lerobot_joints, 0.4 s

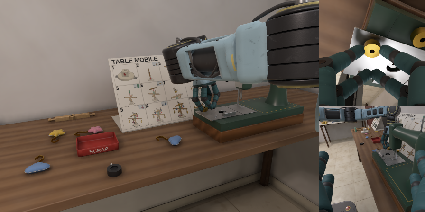R joints -7 44 39 102 -45 99 -147, 369 -337 265, 19 98 -7, 98 -20 -9, 112, tips 19 -66 131, 19 66 131, -19 66 131, -19 -66 131. L joints 79 15 -75 56 87 -101 155, 542 86 97, -23 -10 -97, 40 -91 0, 18, tips 19 17 130, 19 -17 131, -19 -7 127, -19 6 127. Torso joints 614. Camera -162 516 370, 90 -31 -31, -33 -94 -2
{"right_j1.pos": -7.2, "right_j2.pos": 44.2, "right_j3.pos": 38.5, "right_j4.pos": 101.7, "right_j5.pos": -45.0, "right_j6.pos": 99.5, "right_j7.pos": -147.4, "right_grip.pos": 100, "right_thumb_x.pos": 18.6, "right_thumb_y.pos": -65.8, "right_thumb_z.pos": 131.2, "right_index_x.pos": 18.6, "right_index_y.pos": 65.7, "right_index_z.pos": 131.2, "right_middle_x.pos": -18.6, "right_middle_y.pos": 65.7, "right_middle_z.pos": 131.2, "right_ring_x.pos": -18.6, "right_ring_y.pos": -65.7, "right_ring_z.pos": 131.2, "left_j1.pos": 78.9, "left_j2.pos": 14.8, "left_j3.pos": -74.6, "left_j4.pos": 55.7, "left_j5.pos": 87.4, "left_j6.pos": -100.6, "left_j7.pos": 154.5, "left_grip.pos": 16, "left_thumb_x.pos": 18.9, "left_thumb_y.pos": 17.2, "left_thumb_z.pos": 130.4, "left_index_x.pos": 18.6, "left_index_y.pos": -16.8, "left_index_z.pos": 130.7, "left_middle_x.pos": -18.6, "left_middle_y.pos": -6.8, "left_middle_z.pos": 126.8, "left_ring_x.pos": -18.6, "left_ring_y.pos": 6.0, "left_ring_z.pos": 126.9, "t1.pos": 614.3}

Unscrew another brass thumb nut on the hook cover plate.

{"right_j1.pos": -7.2, "right_j2.pos": 44.2, "right_j3.pos": 38.5, "right_j4.pos": 101.6, "right_j5.pos": -45.0, "right_j6.pos": 99.5, "right_j7.pos": -147.4, "right_grip.pos": 100, "right_thumb_x.pos": 18.6, "right_thumb_y.pos": -65.8, "right_thumb_z.pos": 131.2, "right_index_x.pos": 18.6, "right_index_y.pos": 65.7, "right_index_z.pos": 131.2, "right_middle_x.pos": -18.6, "right_middle_y.pos": 65.7, "right_middle_z.pos": 131.2, "right_ring_x.pos": -18.6, "right_ring_y.pos": -65.7, "right_ring_z.pos": 131.2, "left_j1.pos": 80.3, "left_j2.pos": 12.4, "left_j3.pos": -75.8, "left_j4.pos": 52.5, "left_j5.pos": 86.3, "left_j6.pos": -103.5, "left_j7.pos": 140.0, "left_grip.pos": 24, "left_thumb_x.pos": 18.9, "left_thumb_y.pos": 21.2, "left_thumb_z.pos": 130.4, "left_index_x.pos": 18.6, "left_index_y.pos": -21.8, "left_index_z.pos": 131.0, "left_middle_x.pos": -18.6, "left_middle_y.pos": -11.9, "left_middle_z.pos": 127.1, "left_ring_x.pos": -18.6, "left_ring_y.pos": 11.4, "left_ring_z.pos": 127.1, "t1.pos": 614.3}
